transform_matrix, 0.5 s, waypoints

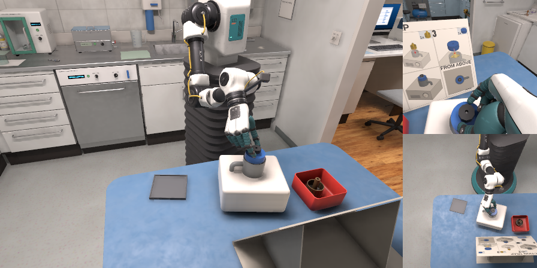R 575 -332 189, 46 29 -84, 53 -85 0, 22, tips 15 21 124, 15 72 126, 6 43 73, -10 40 65, -21 39 58. Base. Camera 969 -798 623, -69 47 -55, 55 83 2
matrix: 0.711 0.531 0.462 0.575 0.447 -0.848 0.286 -0.332 0.543 0.003 -0.840 0.189; gripper: 0.022; thumb: 0.015 0.021 0.124; index: 0.015 0.072 0.126; middle: 0.006 0.043 0.073; ring: -0.010 0.040 0.065; little: -0.021 0.039 0.058
base: 0.000 0.000 0.000

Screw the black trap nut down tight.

matrix: 0.331 0.919 0.215 0.575 0.769 -0.395 0.502 -0.333 0.546 -0.001 -0.838 0.190; index: 0.015 0.072 0.125; middle: 0.006 0.044 0.074; ring: -0.010 0.040 0.066; little: -0.021 0.039 0.059
